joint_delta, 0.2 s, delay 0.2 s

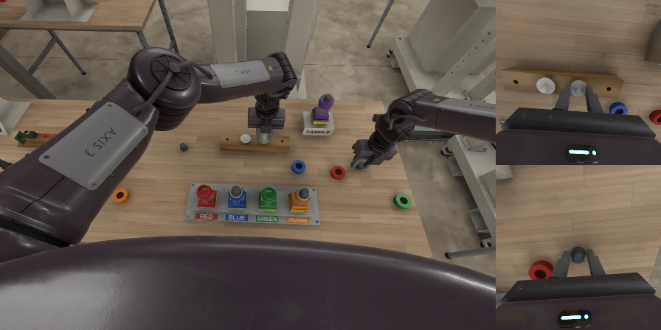R joints 85 50 -124 75 -52 6 -61, 500 -376 15, 0 0 -100, 0 -100 0, 34. L joints 85 -14 -127 39 -62 23 -29, 570 -38 66, 0 0 -100, -1 -100 0, 28. Torso joints 931. Base. Head 2 62. Camera 123 -1 693, 47 2 -88, 4 -100 0

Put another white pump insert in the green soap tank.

R501502500502499499500466 L501501501501500499501472 B500500500
